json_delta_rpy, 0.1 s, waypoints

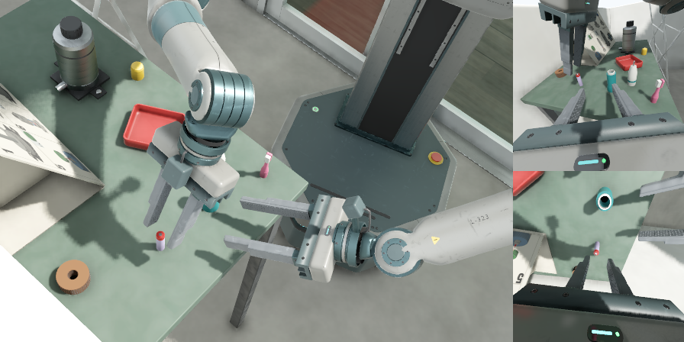R 766 -306 83, 37 -13 -92, 34 94 0, 42. L 690 -204 57, 5 -93 -36, -100 -5 0, 66. Camera 1134 -122 933, -53 -9 -84, -37 92 13

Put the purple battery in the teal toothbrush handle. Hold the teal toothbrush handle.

{"right": {"position": {"x": 0.8, "y": -0.7, "z": 0.1}}, "left": {"position": {"x": -38.4, "y": -7.7, "z": -1.9}, "rotation": {"roll": 0.0, "pitch": -0.3, "yaw": 0.4}}}
